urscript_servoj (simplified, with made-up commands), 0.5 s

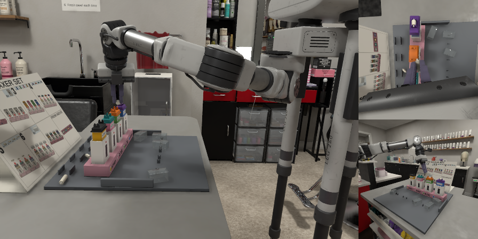R joints -53 100 78 96 67 85 33, 767 -42 199, 6 -34 -94, -98 -19 1, 11. Torso joints 580. Base. Camera 589 871 379, -3 -96 -26, -100 3 2
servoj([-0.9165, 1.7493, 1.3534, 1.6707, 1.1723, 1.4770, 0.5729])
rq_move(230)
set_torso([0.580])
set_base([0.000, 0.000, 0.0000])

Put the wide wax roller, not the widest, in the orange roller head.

servoj([-0.7849, 1.7165, 1.3703, 1.5395, 1.1692, 1.5405, 0.8239])
rq_move(255)
